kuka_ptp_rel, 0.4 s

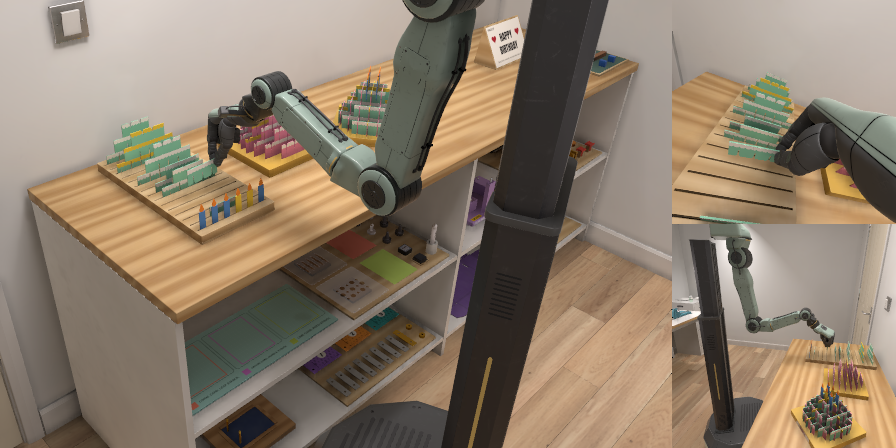R joints 21 4 108 1 -68 18, 609 -159 110, 20 15 -97, 82 -57 8, 0, tips 20 49 148, 24 64 150, 8 53 77, -14 51 69. Torso joints 737. Base. Camera -168 1098 914, 29 -78 -56, -93 -37 4

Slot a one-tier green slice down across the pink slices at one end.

PTP_REL {A1 1.37, A2 1.12, A3 3.34, A4 -5.83, A5 -4.63, A6 7.71}
GRIP(0.3)
